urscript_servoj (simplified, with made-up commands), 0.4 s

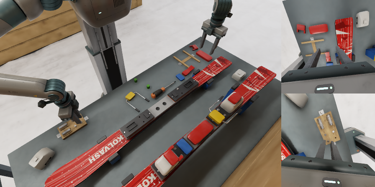R joints 57 80 -101 132 53 -63 2, 321 -412 64, 0 0 -100, -86 50 0, 21. L joints 89 74 -115 119 76 -68 -42, 448 433 146, 0 0 -100, 100 0 0, 68. Torso joints 892. Base. Camera 833 -361 801, -48 33 -81, 62 78 -4
right: servoj([0.9900, 1.3921, -1.7651, 2.2965, 0.9303, -1.1025, 0.0322])
right: rq_move(212)
left: servoj([1.5536, 1.2898, -2.0078, 2.0854, 1.3320, -1.1814, -0.7309])
left: rq_move(120)
set_torso([0.892])
set_base([0.000, 0.000, 0.0000])

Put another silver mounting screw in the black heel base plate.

right: servoj([0.9558, 1.3602, -1.7780, 2.2514, 0.8941, -1.0670, 0.0451])
set_base([0.000, 0.000, 0.0002])
